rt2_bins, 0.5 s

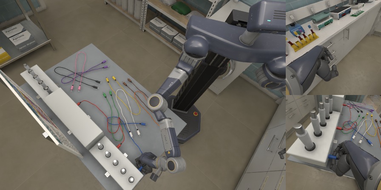R 639 -330 44, 44 -17 -88, -59 -80 -14, 1, tips 15 35 106, 19 57 108, 6 45 62, -10 43 56, -22 42 51. L 444 399 130, 24 -35 -91, -82 -57 0, 9, tips 17 -30 106, 18 -65 108, 7 -43 74, -10 -40 66, -21 -39 60. Base. Camera 713 -395 982, -48 -2 -88, -21 97 10

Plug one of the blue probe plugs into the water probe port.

0 128 128 128 128 128 128 229 126 113 133 126 143 133 128 128 130 128 128 129 128 128 129 128 128 128 128 128 128 230 128 128 128 128 128 128 128 128 128 128 128 128 128 128 128 128 128 128
